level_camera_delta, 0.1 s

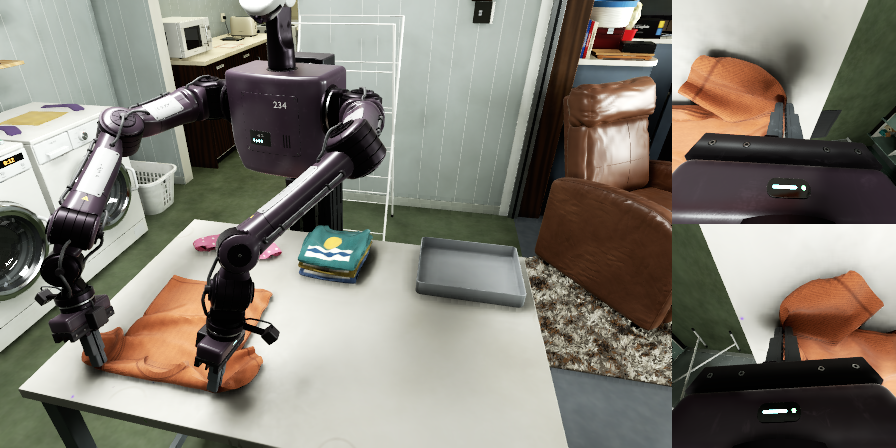R -500 686 629, 16 96 -25, 22 21 95, 2. L -244 686 566, -25 95 -16, -22 -22 -95, 3. Base. Camera 1513, -1 51 86, 100 1 0

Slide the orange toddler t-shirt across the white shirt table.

R499501494497500501511 L499500495498500501510 B500500500
